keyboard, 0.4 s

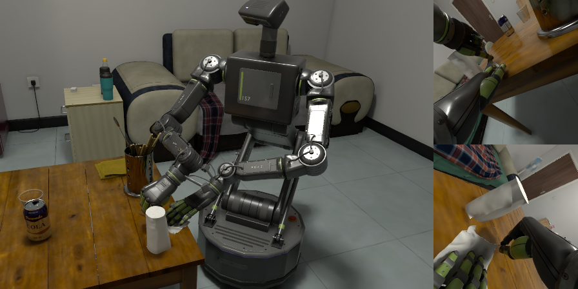R -182 717 953, -40 92 5, -54 -19 -82, 0, tips 13 38 126, 17 50 125, 7 45 63, -10 43 56, -22 41 51. L -64 798 1040, -24 96 -17, 76 29 58, 30, tips 55 -104 74, 26 -143 97, 4 -154 101, -18 -144 98, -40 -123 85. Camera 1323, 2 43 90, 100 -5 0

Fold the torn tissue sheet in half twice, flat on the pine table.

R> d8 r10 w13 L> x15 ring 0 -1 0
